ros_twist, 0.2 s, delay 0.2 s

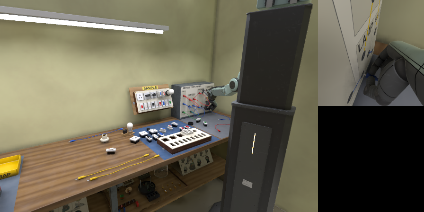R 536 575 49, -2 47 -88, 94 -29 -17, 0, tips 22 42 129, 25 66 131, 8 54 77, -14 51 69. Base. Camera -1071 -144 551, 74 62 -26, 65 -76 0

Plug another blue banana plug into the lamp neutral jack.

twist: {linear: {x: 0.004, y: 0.027, z: 0.008}, angular: {x: 0.00, y: 0.00, z: 0.00}}
gripper: {position: 0.000}
thumb: {thumb_x: 0.000, thumb_y: 0.000, thumb_z: 0.000}
index: {index_x: 0.000, index_y: 0.000, index_z: 0.000}
middle: {middle_x: 0.000, middle_y: 0.000, middle_z: 0.000}
ring: {ring_x: 0.000, ring_y: 0.000, ring_z: 0.000}
cmd_vel: {linear: {x: 0.000, y: 0.000}, angular: {z: 0.00}}
